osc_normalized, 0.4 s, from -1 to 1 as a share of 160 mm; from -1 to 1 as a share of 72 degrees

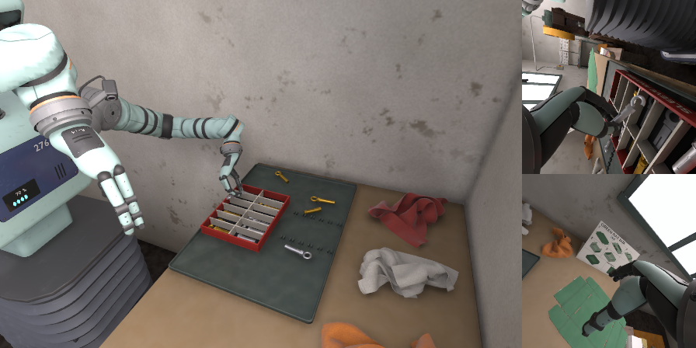R 436 -97 1183, 0 0 -100, 89 -45 0, 81, tips 13 -10 103, 18 89 104, 3 90 105. L 395 339 881, 51 -13 -85, 17 98 -5, 6, tips 11 -29 105, 20 -47 105, 6 -48 105. Camera 734 -326 1439, -30 77 -56, 94 34 -4

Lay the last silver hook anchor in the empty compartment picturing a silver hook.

[0.000, 0.000, 0.000, 0.000, 0.000, 0.000, -1.00, 0.000, 0.000, 0.000, 0.000, 0.000, 0.000, 0.000, 0.000, 0.000, 0.000, 0.007, -0.020, 0.001, 0.001, -0.006, 1.00, 0.006, -0.001, -0.001, 0.000, 0.000, 0.000, 0.000, 0.000, 0.000]
